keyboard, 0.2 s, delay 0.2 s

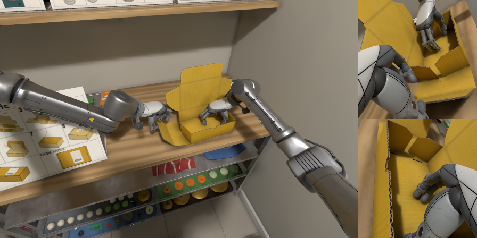R 172 569 557, -1 100 1, -98 -1 19, 66, tips 12 8 133, 26 90 135, 7 90 135, -11 44 69. L -72 499 481, 14 98 13, -72 20 -66, 21, tips 16 -26 122, 17 -79 123, 7 -47 80, -11 -43 71. Base. Head 5 44. Camera 587, 0 70 72, 100 0 0

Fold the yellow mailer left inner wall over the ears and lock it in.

R> x2 L> d18 r13 w6 x3 thumb -1 1 0
